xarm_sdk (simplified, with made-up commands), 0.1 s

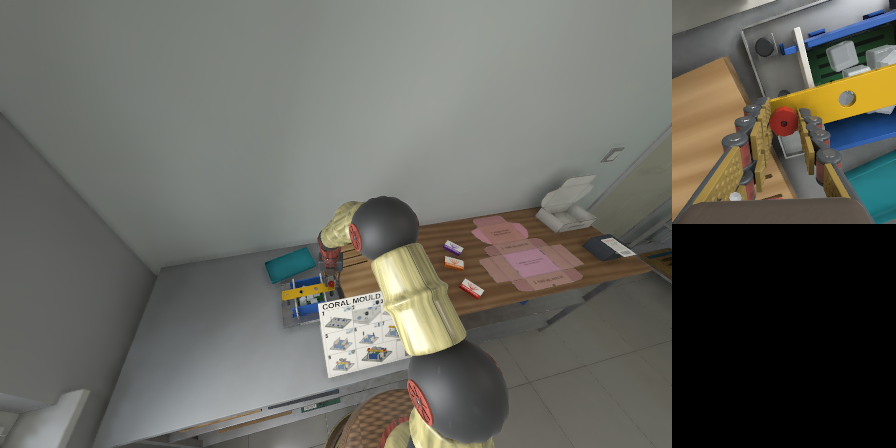R 593 147 973, 1 0 -100, 12 99 0, 25. Base. Camera 61 185 1834, 71 -8 -70, -10 -99 0
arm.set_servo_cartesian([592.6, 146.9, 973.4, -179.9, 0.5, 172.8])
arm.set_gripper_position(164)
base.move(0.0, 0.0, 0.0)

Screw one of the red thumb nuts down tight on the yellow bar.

arm.set_servo_cartesian([592.7, 147.1, 973.6, -179.8, 0.5, 165.8])
arm.set_gripper_position(114)
base.move(-0.1, 0.0, 0.0)
